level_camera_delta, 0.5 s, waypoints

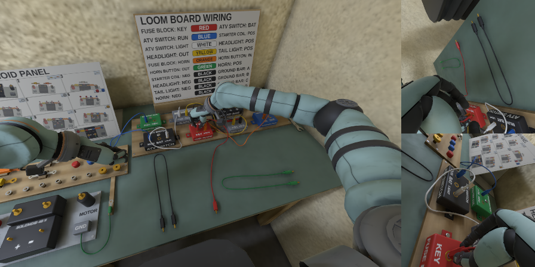R 0 471 466, 3 99 10, -97 0 25, 1, tips 13 30 105, 13 49 105, 6 37 53. L -228 380 273, 6 66 75, -92 -26 30, 12, tips 14 -22 90, 15 -57 91, 5 -36 62. Base. Head -16 43. Camera 546, 2 74 67, 100 -3 0

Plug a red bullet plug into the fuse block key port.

R501505500500500500499t501514495i502488495m500500500 L500500500500500500501t500500500i500500500m500500500 B500500500 E499500
